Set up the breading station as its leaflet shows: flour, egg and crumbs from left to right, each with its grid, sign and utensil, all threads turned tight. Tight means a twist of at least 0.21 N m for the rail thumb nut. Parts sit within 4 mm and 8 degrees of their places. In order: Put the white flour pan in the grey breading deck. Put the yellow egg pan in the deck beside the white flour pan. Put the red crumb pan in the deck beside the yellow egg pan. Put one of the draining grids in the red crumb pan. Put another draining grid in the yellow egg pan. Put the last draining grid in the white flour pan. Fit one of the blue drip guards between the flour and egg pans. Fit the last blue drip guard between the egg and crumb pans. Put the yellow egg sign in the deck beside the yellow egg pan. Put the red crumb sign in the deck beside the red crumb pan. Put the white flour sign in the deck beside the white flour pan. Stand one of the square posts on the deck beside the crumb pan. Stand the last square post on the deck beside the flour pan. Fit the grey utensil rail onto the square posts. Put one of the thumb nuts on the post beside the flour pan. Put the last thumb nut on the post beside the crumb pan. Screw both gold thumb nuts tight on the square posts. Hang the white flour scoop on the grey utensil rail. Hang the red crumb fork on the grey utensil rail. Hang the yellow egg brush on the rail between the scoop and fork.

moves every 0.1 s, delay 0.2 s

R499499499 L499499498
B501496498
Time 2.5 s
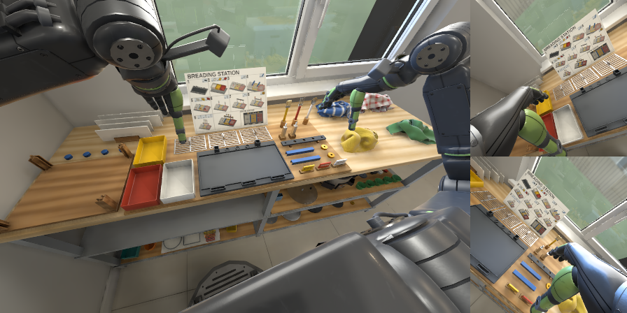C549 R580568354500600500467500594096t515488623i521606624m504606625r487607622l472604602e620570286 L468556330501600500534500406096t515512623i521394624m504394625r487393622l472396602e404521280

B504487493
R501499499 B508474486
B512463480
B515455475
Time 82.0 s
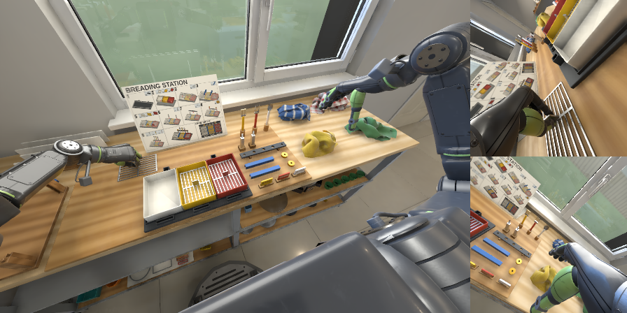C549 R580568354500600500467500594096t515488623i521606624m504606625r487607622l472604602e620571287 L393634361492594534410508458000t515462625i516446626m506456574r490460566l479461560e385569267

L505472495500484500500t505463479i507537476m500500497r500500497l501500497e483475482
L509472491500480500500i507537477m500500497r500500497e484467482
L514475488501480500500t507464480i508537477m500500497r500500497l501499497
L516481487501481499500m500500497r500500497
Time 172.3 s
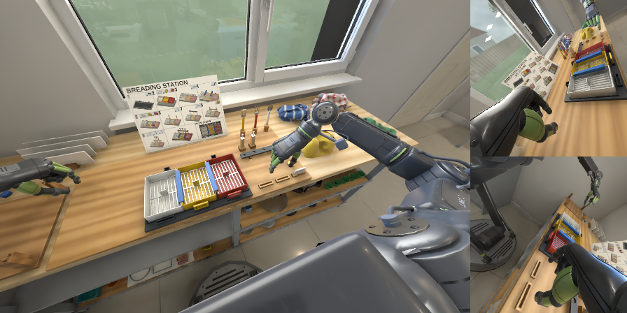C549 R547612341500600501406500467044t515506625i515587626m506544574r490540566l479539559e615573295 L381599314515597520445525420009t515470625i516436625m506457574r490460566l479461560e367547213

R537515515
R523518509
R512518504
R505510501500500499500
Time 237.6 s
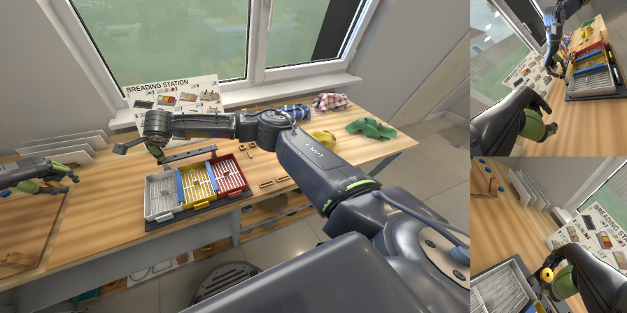C549 R432609352500600501431499573028t515524624i524567625m506568625r490543556l478542551e527563331 L382598314513597520445524420009t515470625i516436625m506457574r490460566l479461560e368547213

Rm501500500r500497504
Rr500498503l500500502
Rr500499503l500500502
hold
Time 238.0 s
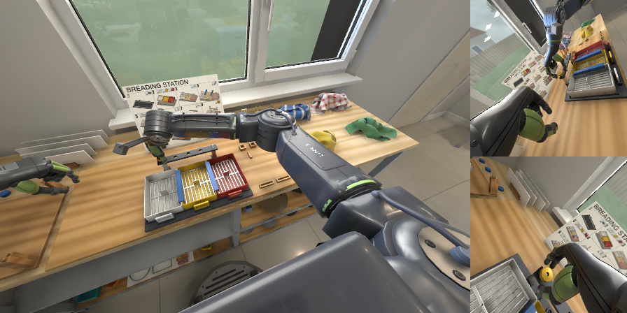C549 R432609352500600501431499573042t515518624i524575625m506575625r490541561l479539557e527563331 L382598314513597520445524420009t515470625i516436625m506457574r490460566l479461560e368547213

R502495499r500500502
R503482500r500500502
R509470501500499500500r500501501
R525466504499497500500r500501501
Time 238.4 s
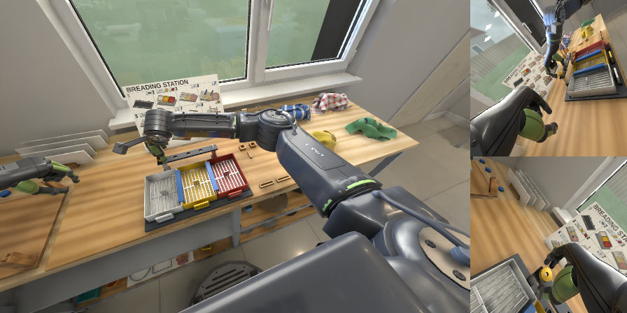C549 R433607352500600501431499572042t515518624i524575625m507575625r490539565l478539559e527563331 L382598314513597520445524420009t515470625i516436625m506457574r490460566l479461560e368547212

R543469508499496500500
R555478511500496500500e550491509
R560487512500496500500e556494506 Le500499501
R561494512499496500500
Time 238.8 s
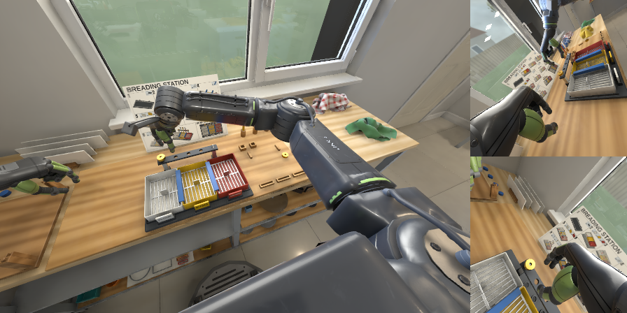C549 R446594354500600501428499570042t515518624i524575625m507575625r490540566l478539559e537558334 L382598314514597520445524420009t515470625i516436625m506457574r490460566l479461560e368547213

R562499511499496499500
R561497511500495500500
R562499511500495500500
R562499512499496499500e553499483
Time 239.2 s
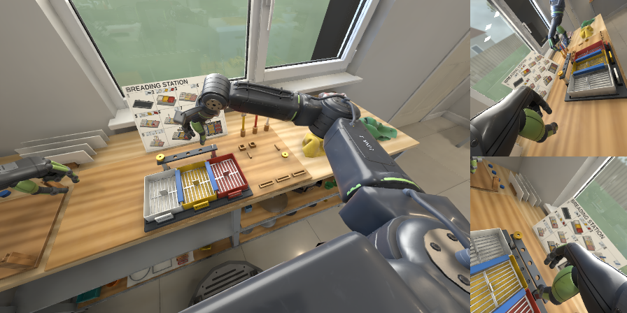C549 R472592359500600501424499565042t515518624i524575625m507575625r490540566l478539559e562557334 L382597314513597520445524420009t515470625i516436625m506457574r490460566l479461560e368547212

R562500513499496499500e549498480
R561500512500496500500e548498476
R561501512500496500500
R561503512500496500500
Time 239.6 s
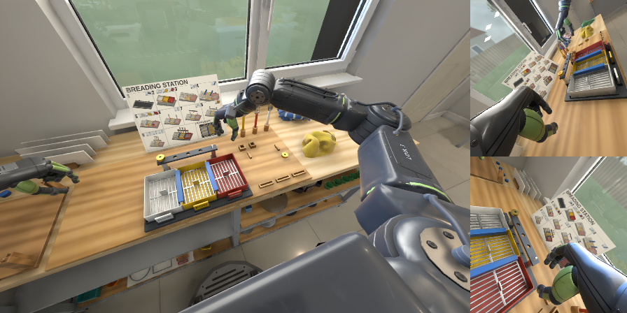C549 R498592364500600501420500560042t515518624i524575625m507575625r490540566l478539559e586557326 L381598314513597520445524420009t515470625i516436625m506457574r490460566l479461560e368547213

R561506512500496500500
R560509512500496500500
R560513512500496499500
R558519511499496499500
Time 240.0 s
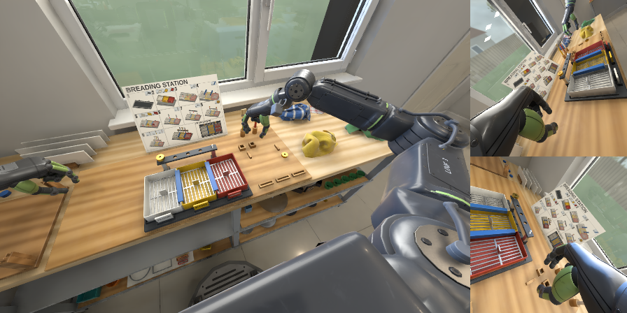C549 R524594369500600501416499554042t515518624i524575625m507575625r490540566l478539559e604557314 L381598314513597520445524420009t515470625i516436625m506457574r490460566l479461560e367547213

R555524511500496500500
R551532510500496500500
R543539508500496499500
R532543505500496499500
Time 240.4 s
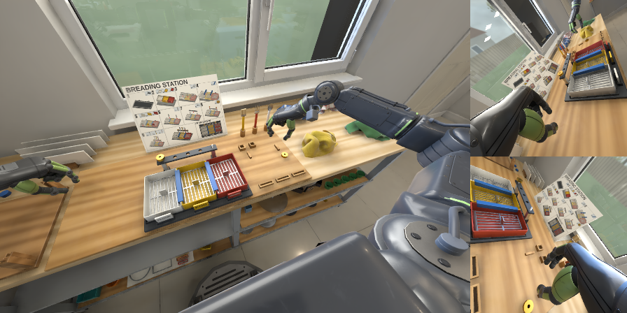C549 R549604373500600500413500549042t515518624i524575625m507575625r490540566l478539559e613558303 L381598314513597520445524420009t515470625i516436625m506457574r490460566l479461560e367547213

R520542503501497499500e499505501
R510535501501498500500
R504525500500498500500
R501513499
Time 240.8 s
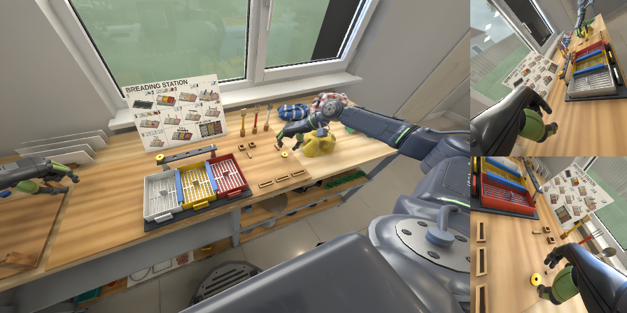C549 R561622376500600500410500545042t515518624i524575625m507575625r490540566l478539559e614560301 L381598314513597520445524420009t515470625i516436625m506457574r490460566l479461560e367547213

R500503499
hold
hold
hold
hold
